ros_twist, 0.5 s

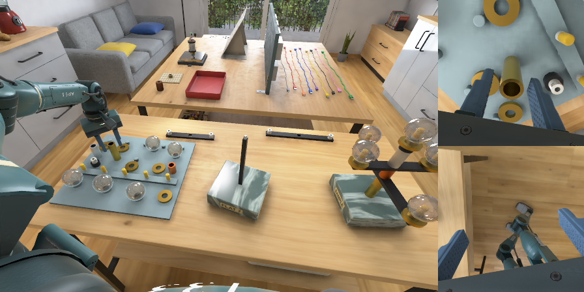R 330 -441 371, -1 -1 -100, -78 -62 1, 110. L 424 642 76, 0 0 -100, -89 45 0, 42. Base. Head 28 42. Camera 103 39 583, 66 35 -67, 47 -88 0

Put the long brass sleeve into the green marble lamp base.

right_twist: {linear: {x: 0.000, y: 0.000, z: 0.000}, angular: {x: 0.00, y: 0.00, z: 0.00}}
right_gripper: {position: 0.110}
left_twist: {linear: {x: -0.001, y: 0.000, z: 0.000}, angular: {x: 0.00, y: 0.00, z: 0.00}}
left_gripper: {position: 0.023}
cmd_vel: {linear: {x: 0.000, y: 0.000}, angular: {z: 0.000}}
head: {pan: 0.00, tilt: 0.00}
